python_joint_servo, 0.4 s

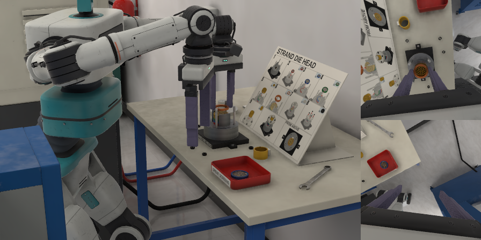R joints 111 57 -94 89 -79 103 -147, 479 -345 225, 0 0 -100, 0 -100 0, 128. L joints 87 45 -80 108 90 -98 8, 437 194 119, 0 0 -100, -82 -58 0, 49. Torso joints 280. Base. Camera 762 -1642 706, -23 92 -32, 97 24 -2
right.servo_j([1.936, 0.987, -1.644, 1.554, -1.371, 1.805, -2.558])
right.gripper.move(0.128)
left.servo_j([1.516, 0.790, -1.394, 1.884, 1.577, -1.716, 0.137])
left.gripper.move(0.049)
torso.move(0.280)
base.move(0.000, 0.000, 0.000)

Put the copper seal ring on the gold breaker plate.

left.servo_j([1.501, 0.793, -1.400, 1.888, 1.561, -1.702, 0.136])
left.gripper.move(0.039)
